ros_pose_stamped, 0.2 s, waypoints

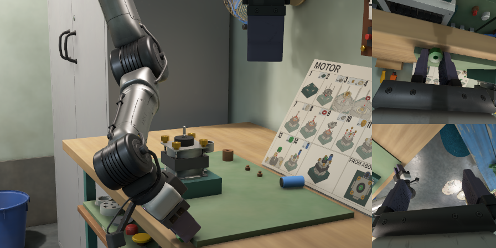R 419 -300 361, 0 0 -100, 0 -100 0, 94. L 299 -50 25, 55 34 -76, -54 84 -2, 22. Base. Camera 400 -1014 418, -10 97 -21, 99 10 0
right_pose: {position: {x: 0.4195, y: -0.2999, z: 0.3607}, orientation: {x: -1.000, y: 0.000, z: 0.000, w: 0.000}}
right_gripper: {position: 0.0940}
left_pose: {position: {x: 0.2987, y: -0.0496, z: 0.0253}, orientation: {x: -0.265, y: 0.901, z: 0.089, w: 0.331}}
left_gripper: {position: 0.0225}
base: {forward: 0.0000, left: 0.0000, turn_left: 0.000}

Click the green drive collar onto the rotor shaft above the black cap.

left_pose: {position: {x: 0.2988, y: -0.0497, z: 0.0255}, orientation: {x: -0.265, y: 0.901, z: 0.089, w: 0.331}}
left_gripper: {position: 0.0100}
